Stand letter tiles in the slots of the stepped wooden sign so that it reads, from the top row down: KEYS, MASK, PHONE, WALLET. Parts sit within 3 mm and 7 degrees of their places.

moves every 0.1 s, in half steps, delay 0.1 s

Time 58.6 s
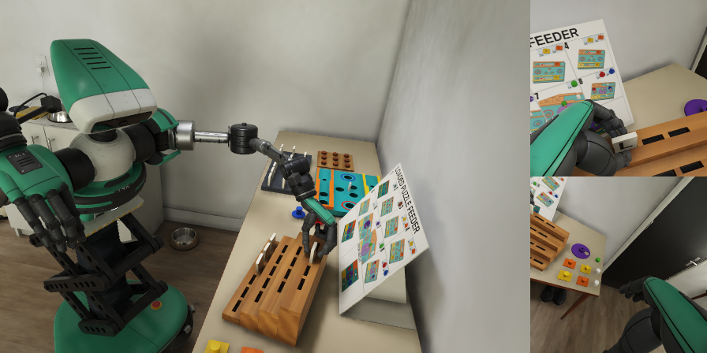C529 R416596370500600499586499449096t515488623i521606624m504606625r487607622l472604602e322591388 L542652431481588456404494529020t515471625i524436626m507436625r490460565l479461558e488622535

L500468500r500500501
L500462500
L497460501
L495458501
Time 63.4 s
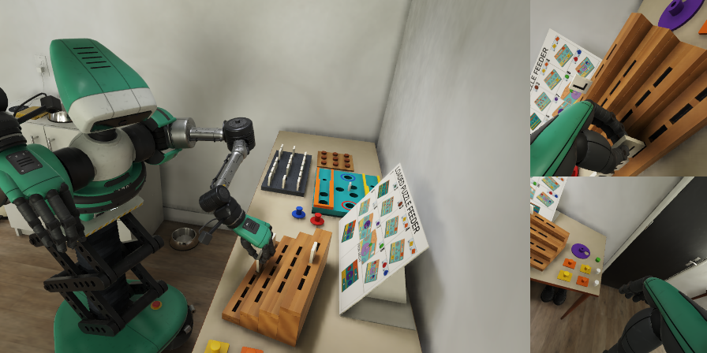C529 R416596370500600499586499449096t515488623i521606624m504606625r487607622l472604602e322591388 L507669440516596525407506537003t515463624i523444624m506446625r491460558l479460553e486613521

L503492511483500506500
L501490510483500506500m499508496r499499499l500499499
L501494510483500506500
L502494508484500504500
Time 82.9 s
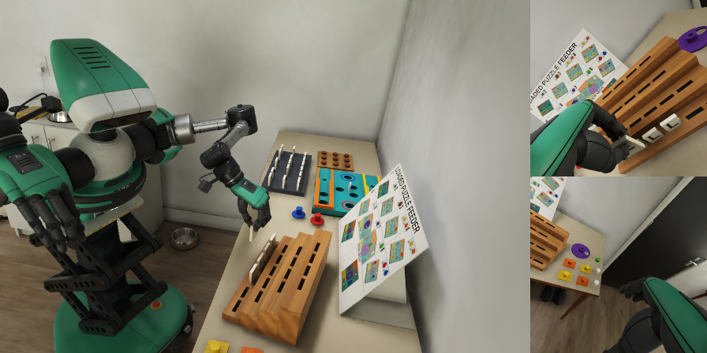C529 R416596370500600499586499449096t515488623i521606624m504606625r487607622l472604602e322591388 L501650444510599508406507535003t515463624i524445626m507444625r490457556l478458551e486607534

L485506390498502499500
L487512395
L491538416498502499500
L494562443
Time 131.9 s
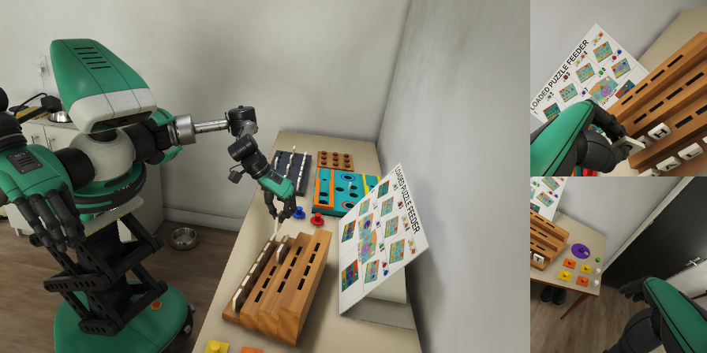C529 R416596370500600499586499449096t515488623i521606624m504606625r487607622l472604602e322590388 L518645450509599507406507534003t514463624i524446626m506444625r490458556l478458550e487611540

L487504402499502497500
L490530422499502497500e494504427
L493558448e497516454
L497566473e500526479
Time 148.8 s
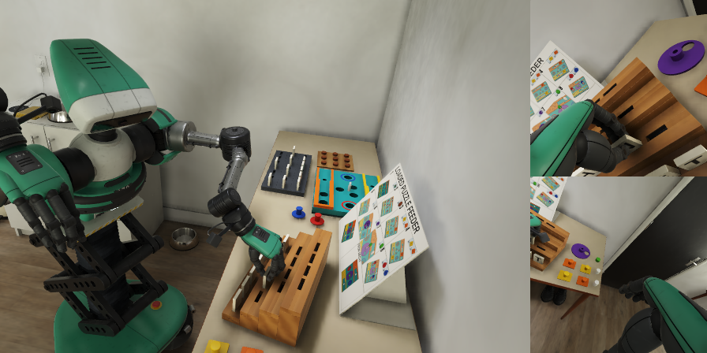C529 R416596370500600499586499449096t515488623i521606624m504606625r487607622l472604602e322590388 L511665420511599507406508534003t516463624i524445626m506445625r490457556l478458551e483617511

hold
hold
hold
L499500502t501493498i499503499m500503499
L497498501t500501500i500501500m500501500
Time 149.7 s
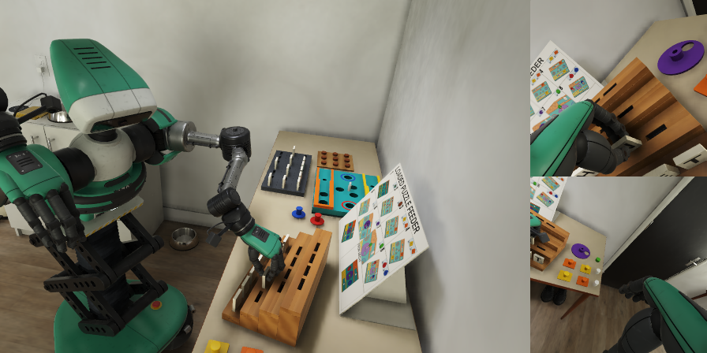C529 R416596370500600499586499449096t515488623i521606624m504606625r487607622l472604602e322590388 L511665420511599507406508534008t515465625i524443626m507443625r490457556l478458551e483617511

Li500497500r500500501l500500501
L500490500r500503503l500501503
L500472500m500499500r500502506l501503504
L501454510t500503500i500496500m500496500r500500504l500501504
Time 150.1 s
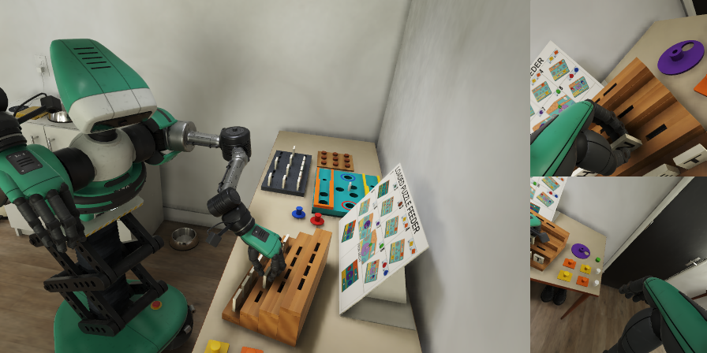C529 R416596370500600499586499449096t515488623i521606624m504606625r487607622l472604602e322590388 L511664420511599507406508534012t515467625i524440626m507440625r490459558l478459553e483617511

L504446530t500504500m500496500r500500503l501500502
L506452557500498500500r500500502l501500502
L511472585r500500502e518484580
L514488603r500500502l500500502e518492601
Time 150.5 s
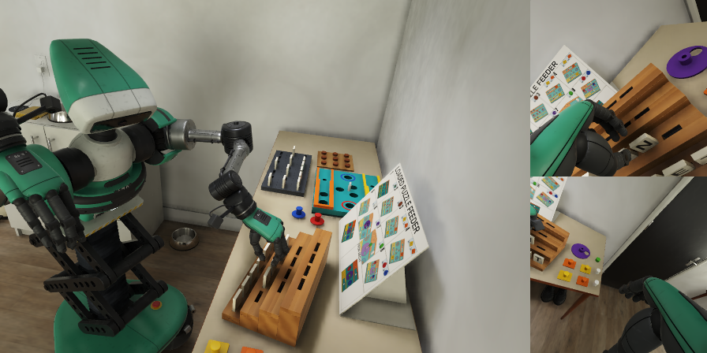C529 R416596370500600499586499449096t515488623i521606624m504606625r487607622l472604602e322590388 L512654429512599507406509533019t515471625i524436626m507436625r490459563l479461556e486613522

L516494611r500500502l500500502e512498606
L515496613500498500500r500500502e504502609
L514496612l500500502e496506606
L515498610502496501500r500501501e488508604
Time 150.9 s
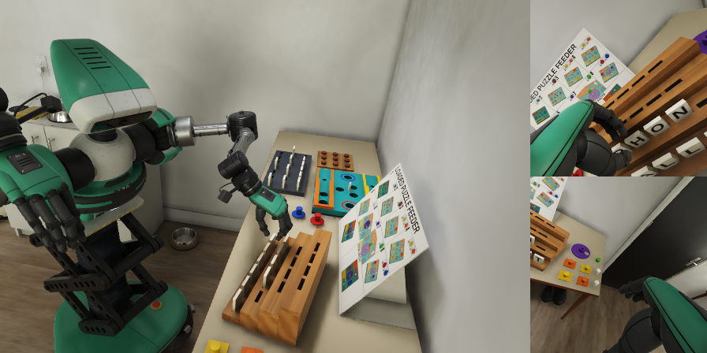C529 R416596370500600499586499449096t515488623i521606624m504606625r487607622l472604602e322590388 L515653452512599506406510532020t515471625i524436626m507436625r490459565l478461558e487613545

L516498611r500501501e480510602
L516498611501498503500e471510601
L516498611501496503500l501500500
L515496610
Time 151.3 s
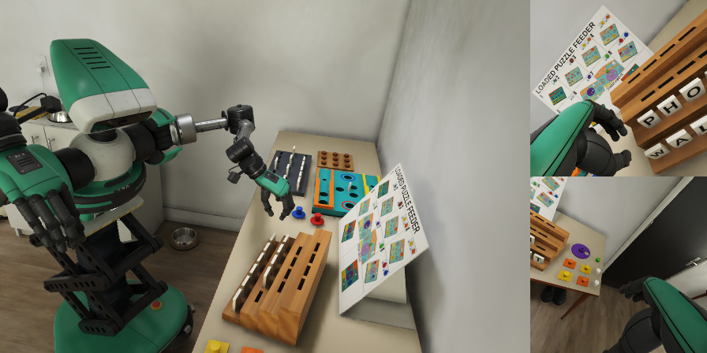C529 R416596370500600499586499449096t515488623i521606624m504606625r487607622l472604602e322590388 L519652475512599507405509530020t515471625i524436626m507436625r490460566l478461560e481616567

L515500610502496501500
L515500610502496501500
L516500609502496501500
L517500610
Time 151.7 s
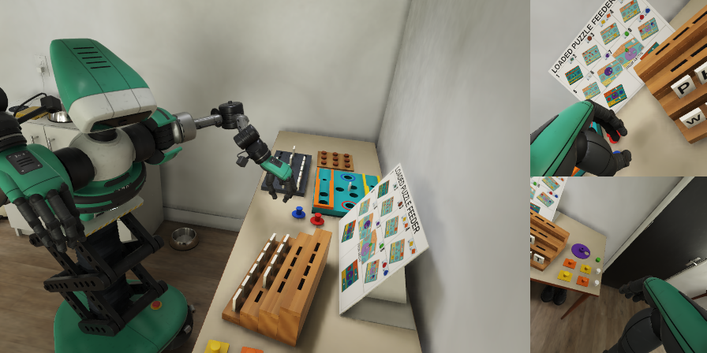C529 R416596370500600499586500449096t515488623i521606624m504606625r487607622l472604602e322590388 L522652499511599507404509528020t515471625i524436626m507436625r490460566l479461560e469620586

L516500609499496502500
L515500610
L515500610500496500500
L517500610502496501500e433518544
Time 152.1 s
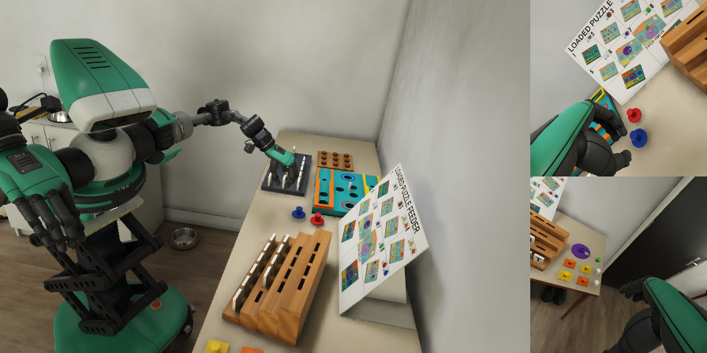C529 R416596370500600499586499449096t515488623i521606624m504606625r487607622l472604602e322590388 L525652523510599507404508525020t515471625i524436626m507436625r490460566l479461560e453624600

L517502610502496501500e436520535
L517502610500496500500e436522530
L515502610500496500500e440518523
L515504610500496500500e449516517
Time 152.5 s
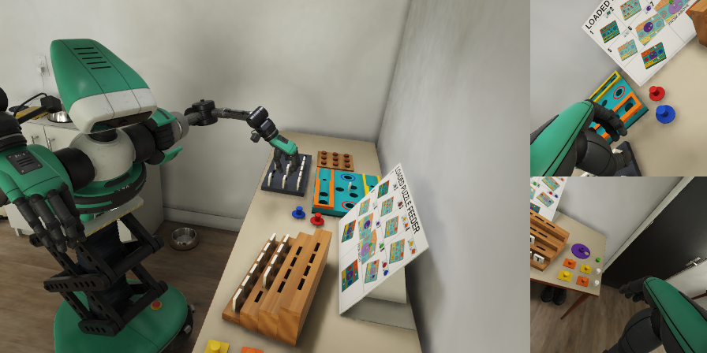C529 R416596370500600499586499449096t515488623i521606624m504606625r487607622l472604602e322590388 L529653546510599508403508523020t515471625i524436626m507436625r490460566l479461560e440628606

L517504610500496500500
L517504610500496500500
L515504610
L515504610500496500500e474512506
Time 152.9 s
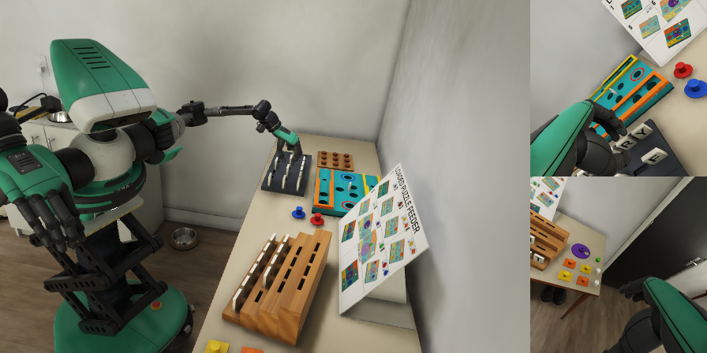C529 R416596370500600499586499449096t515488623i521606624m504606625r487607622l472604602e322590388 L532654569509599508402508520020t515471625i524436626m507436625r490460566l479461560e431630609

L515504610e483514502
L517506610503498499500
L516508611
L516510604
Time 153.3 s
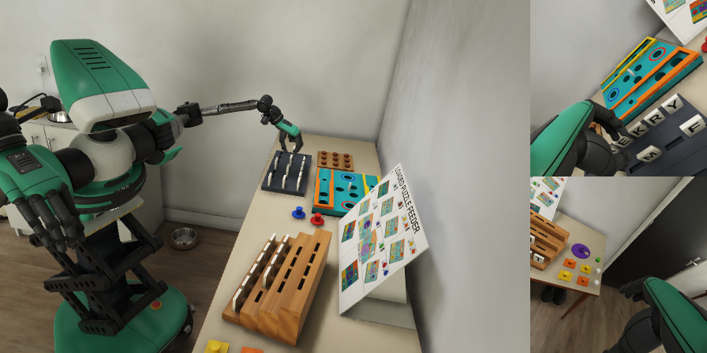C529 R416596370500600499586499449096t515488623i521606624m504606625r487607622l472604602e322591388 L535655593509599508402507519020t515471625i524436626m507436625r490460566l479461560e428631609

L511524592500498500500
L509540568e503510499
L505550535
L502544513
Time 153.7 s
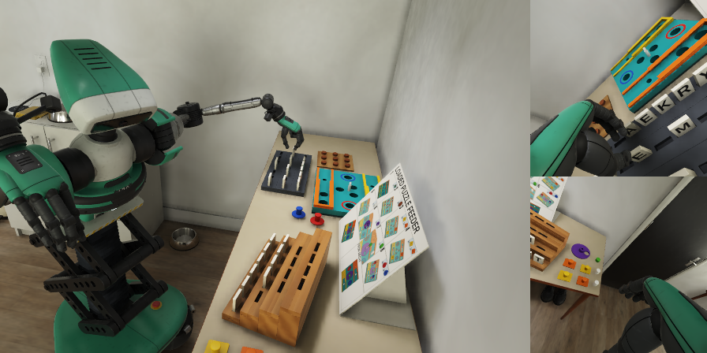C529 R416596371500600499586499449096t515488623i521606624m504606625r487607622l472604602e322590388 L538661610509599508402507518020t515471625i524436626m507436625r490460566l479461560e429633609

L498526503
L500506500
hold
hold
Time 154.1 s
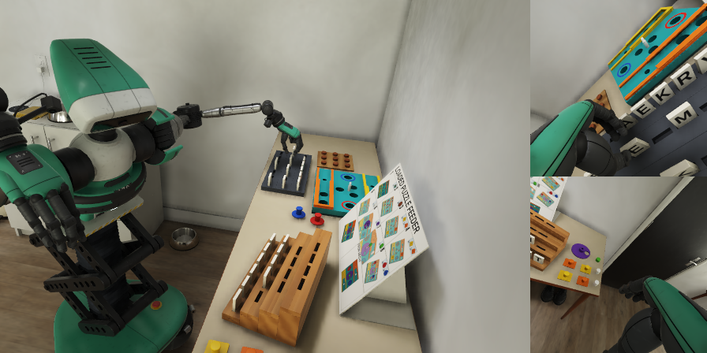C529 R416596370500600499586499449096t515488623i521606624m504606625r487607622l472604602e322590388 L538666611509599508402507518020t515471625i524436626m507436625r490460566l479461560e428633609

L504498498
L508500498
L505512499500502500500
L502526501t500497500i500505500m500503500
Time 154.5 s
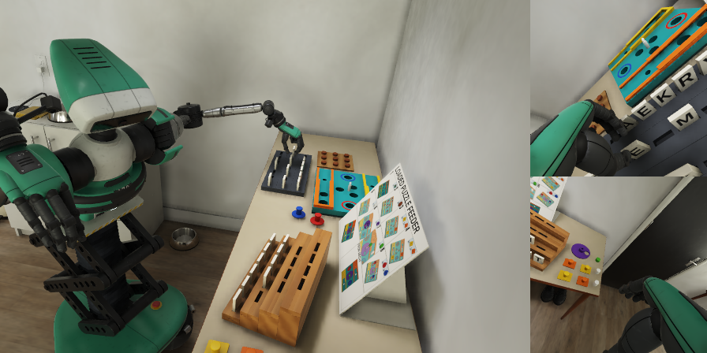C529 R416596370500600499586499449096t515488623i521606624m504606625r487607622l472604602e322590388 L539667611509599508402507519020t515471625i524436626m507436625r490460566l479461560e429633609

L499532502t500494500i500507500m500505500
L500530500i500507499m500505500
L499522497t500495500i500507499m500505500
L500512500t500495500i500506500m500505500
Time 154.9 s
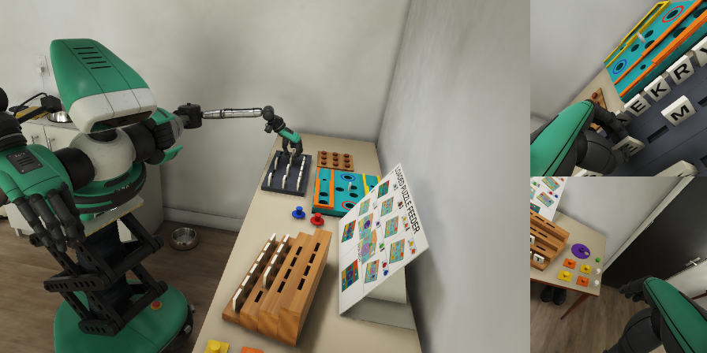C529 R416596371500600499586499449096t515488623i521606624m504606625r487607622l472604602e322590388 L539673611509599508402507519007t515465625i524444625m507442625r490460566l479461560e428633609

Lt500499500i500503500m500505500
Lt500498499i499501499m500501499
Lt500492497i498504498m499502498r500500499l500500499
Lt501486496i498506498m499504498r500500497l500500497
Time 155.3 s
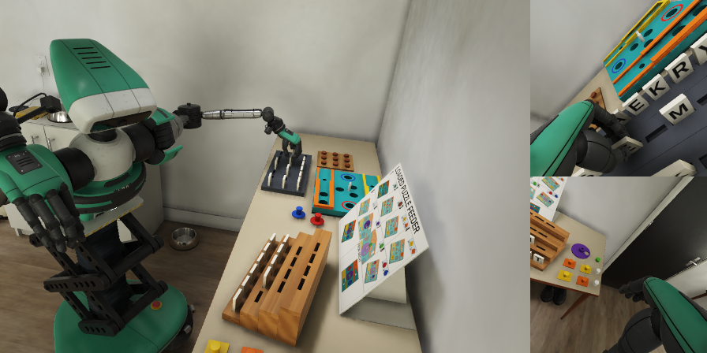C529 R416596370500600499586499449096t515488623i521606624m504606625r487607622l472604602e322590388 L539674611509599508402507519005t515465625i524445625m506444625r490460566l479461559e428633609

Lt502484494i498508497m499507497
Lt502485495r500500497l501500497
Lr500500497
Ll501499498
L500496500r500500497l500500498
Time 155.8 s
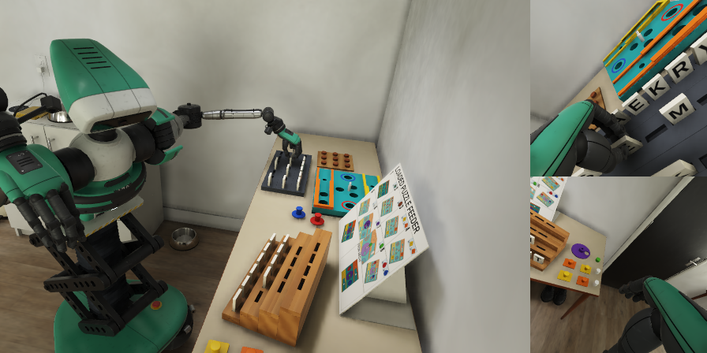C529 R416596370500600499586499449096t515488623i521606624m504606625r487607622l472604602e322590388 L539674611509599508402507519003t515463624i524446626m506444625r490460561l479460555e428633609

L500478500
L499456497r500499497l500500498
L497430489e507498500
L495416476e508494498
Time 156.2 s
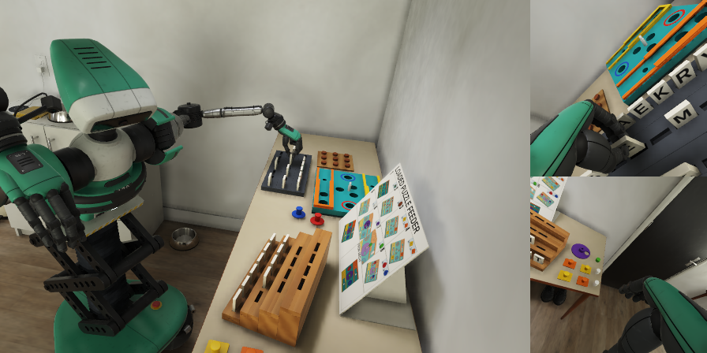C529 R416596371500600499586499449096t515488623i521606624m504606625r487607622l472604602e322590388 L539665610509599508402507519003t515463624i523446626m506444625r490459558l479460553e429632609

L492432449t501486495r500499498l500499499e507494500
L488460421e500498500
L485480401
L483488393r499499499l500499499
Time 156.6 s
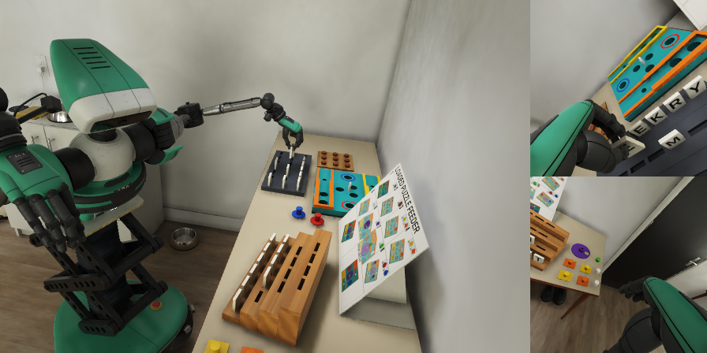C529 R416596370500600499586500449096t515488623i521606624m504606625r487607622l472604602e322590388 L537655595509599509402508519003t514463624i523446625m506444625r490459556l478459552e429631609

L483490390500502500500
L483492390
L483492390499504502500e526496494
L483492390e532498493
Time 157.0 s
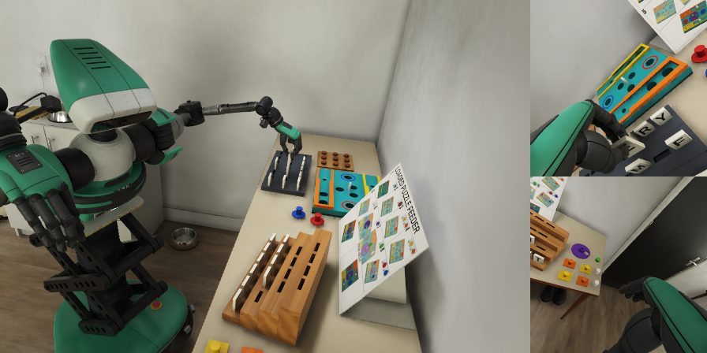C529 R416596370500600499586499449096t515488623i521606624m504606625r487607622l472604602e322590388 L533653572509599509402507520003t514463624i523446625m506444625r490458556l478458551e432630608

L482492392e538492490
L482492392500504500500e545488487
L482492392
L483492390497504501500
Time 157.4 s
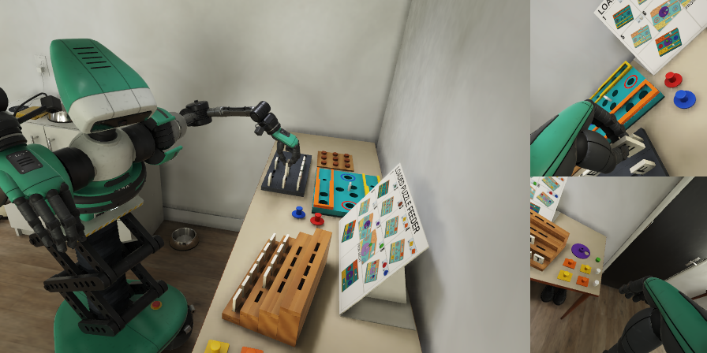C529 R416596371500600499586499449096t515488623i521606624m504606625r487607622l472604602e322590388 L529651548510599509403508522003t514463624i523446625m506444625r490458556l478458551e441627606

L483494390499504502500
L483494390
L482492392500504500500
L482492392
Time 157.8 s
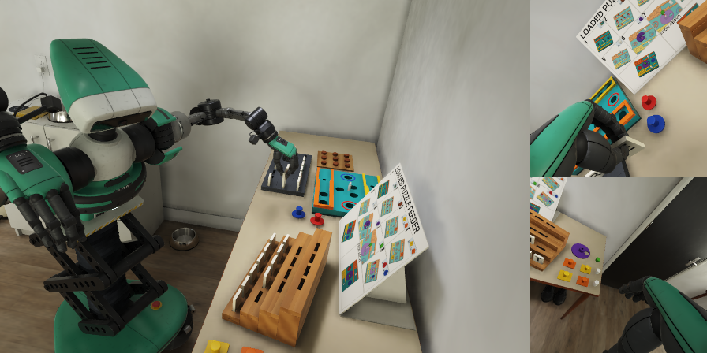C529 R416596370500600499586499449096t515488623i521606624m504606625r487607622l472604602e322590388 L526650525509599508403507525003t514463624i523446625m506444625r490458556l478458551e455623599

L483492393498504499500
L483494393
L482494392500504500500e568476431
L483494390500504500500e565472420
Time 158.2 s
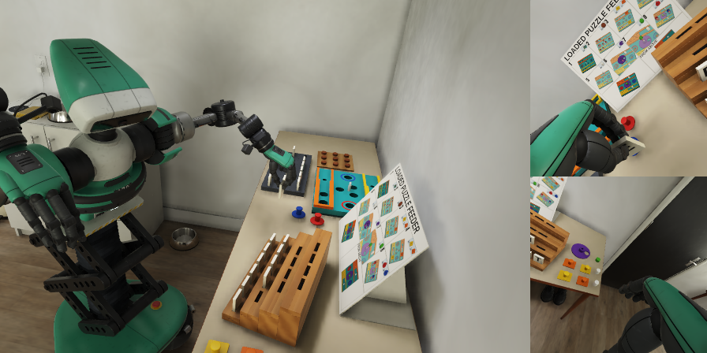C529 R416596371500600499586499449096t515488623i521606624m504606625r487607622l472604602e322590388 L522649502510599508404507527003t514463624i523446625m506444625r490458556l478458551e470619586

L483492390500504500500
L482494392500504500500
L483492393
L483494393498504499500e537478404
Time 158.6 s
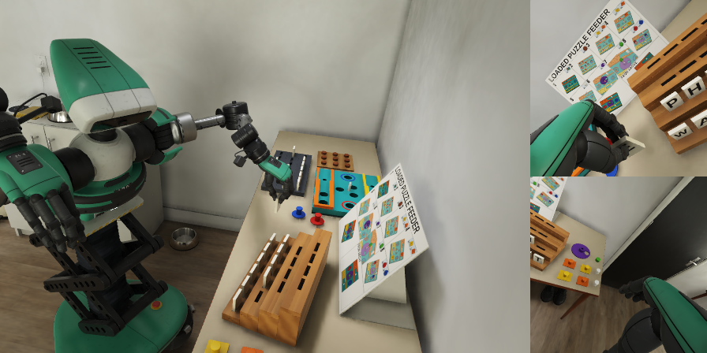C529 R416596370500600499586499449096t515488623i521606624m504606625r487607622l472604602e322590388 L519648479510599508405507529003t514463624i523446625m506444625r490458556l478458551e481615566

L482494392
L482494392
L482494392500504500500
L483494393e507486396
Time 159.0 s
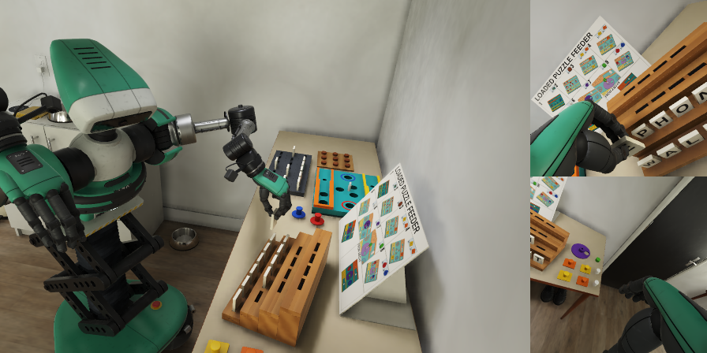C529 R416596370500600499586499449096t515488623i521606624m504606625r487607622l472604602e322590388 L515647455510599507405507531003t514463624i523446625m506444625r490458556l478458551e487611545

L483494393e498484395
L484494391498502499500e491488396
L483494390e483494393
L483496393499502497500e475496395
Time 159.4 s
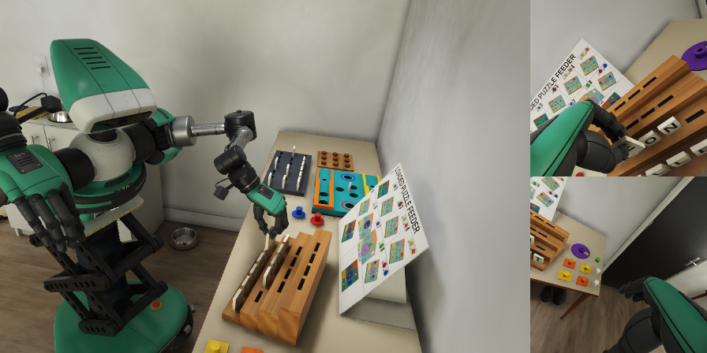C529 R416596370500600499586499449096t515488623i521606624m504606625r487607622l472604602e322590388 L511646432509599507406506532003t514463624i523446625m506444625r490458556l478458551e485609522

L484496396e467494402
L485504401
L488530421497502498500
L492558447
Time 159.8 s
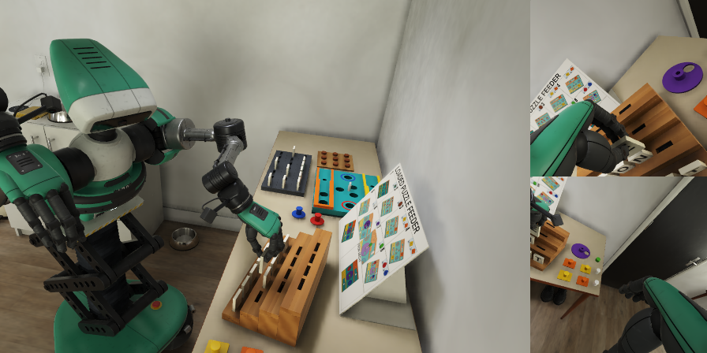C529 R416596370500600499586499449096t515488623i521606624m504606625r487607622l472604602e322590388 L508648412510599507406507533003t514463624i523446625m506444625r490458556l478458551e477610502

L499566474
L502558492
L502534501
L501512503500500500500
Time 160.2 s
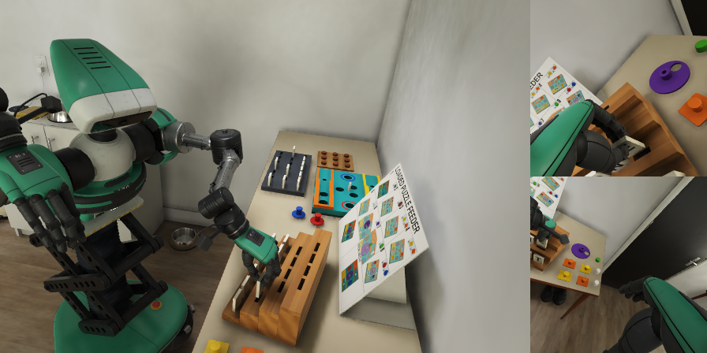C529 R416596370500600499586499449096t515488623i521606624m504606625r487607622l472604602e322590388 L507660408510599507406508533003t514463624i523446625m506444625r490458556l478458551e477616499

hold
hold
L497504501498498499500
L495508501499494497500
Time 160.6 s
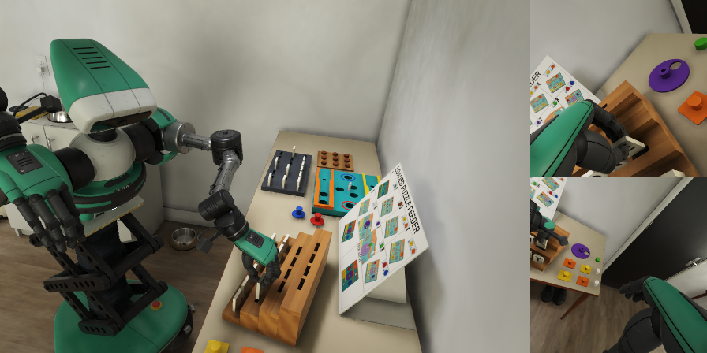C529 R416596370500600499586499449096t515488623i521606624m504606625r487607622l472604602e322590388 L507660408510599506406508533003t514463624i523446625m506444625r490458556l478458551e477616499

L495506501
hold
hold
hold
L501504503
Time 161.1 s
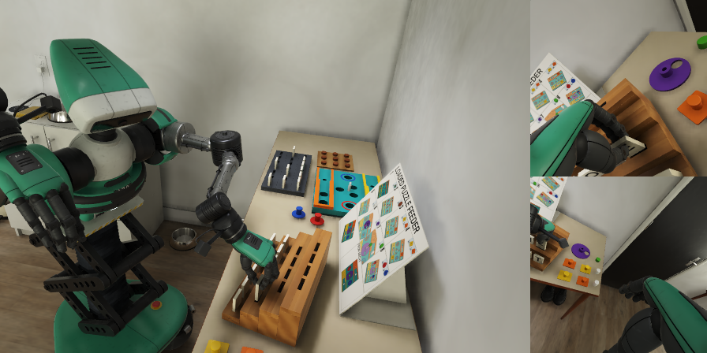C529 R416596370500600499586499449096t515488623i521606624m504606625r487607622l472604602e322590388 L507661408511599507405509531003t514463624i523446625m506444625r490458556l478458551e477616499

L501508503
L500512500
L500514500
L500516500
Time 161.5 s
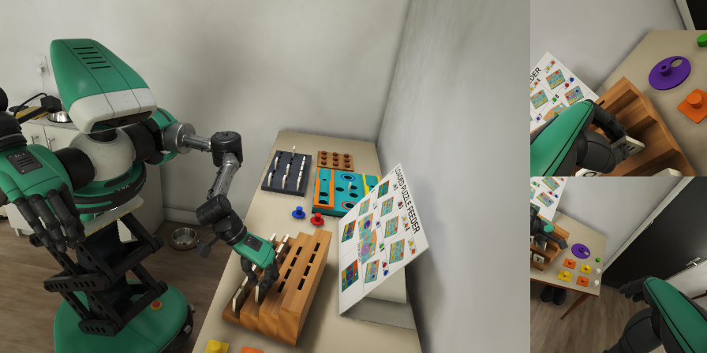C529 R416596370500600499586499449096t515488623i521606624m504606625r487607622l472604602e322590388 L507663408511599507405509531003t514463624i523446625m506444625r490458556l478458551e477617499

L499516502e500500500
hold
L499502502
hold
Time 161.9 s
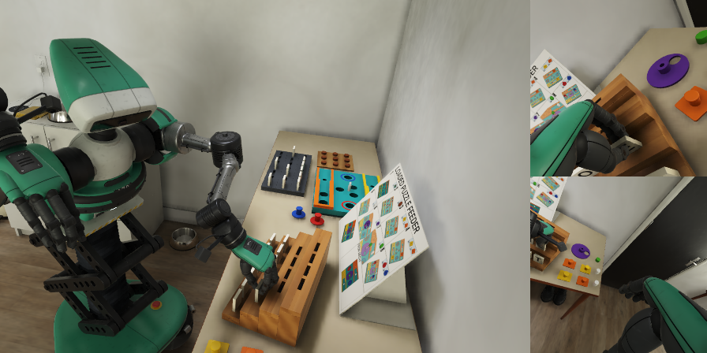C529 R416596370500600499586499449096t515488623i521606624m504606625r487607622l472604602e322590388 L507665408511599507405509531003t514463624i523446625m506444625r490458556l478458551e477617499

Lt500487496r500499500
Lt500490497i499506498m500505498
Lt500497499i500502499m500502499
L499500502t501500500i500499500m500499500r500501500
Lt500501500i500498500m500498500
Lt500501500i500498500m500498500
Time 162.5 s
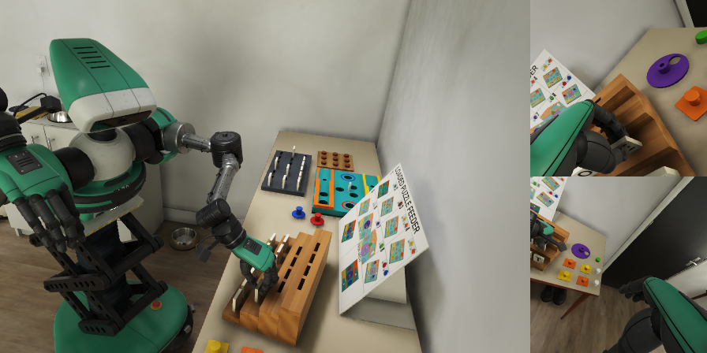C529 R416596370500600499586499449096t515488623i521606624m504606625r487607622l472604602e322590388 L507665409511599507405509531006t515465624i524445626m506443625r490458556l478458551e477617499

Lt500502500i500498500m500498500
Lt500503500i500498500m500498500
L498496499t500502500i500496500m500498500r500500502l500501501
L498480499t501500500r500500504l500502504
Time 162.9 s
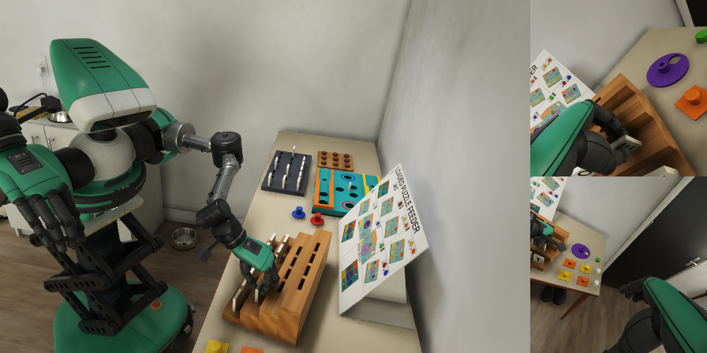C529 R416596370500600499586499449096t515488623i521606624m504606625r487607622l472604602e322590388 L507666409511599507405509531011t514467624i524442626m506441625r490458556l478458551e477617499

L500460504t500501500i500497500m500498500r500499505l501503504
L504446521t500503500i500496500m500496500r500501506l501501505
L507446543r500500504
L511462573l500499503
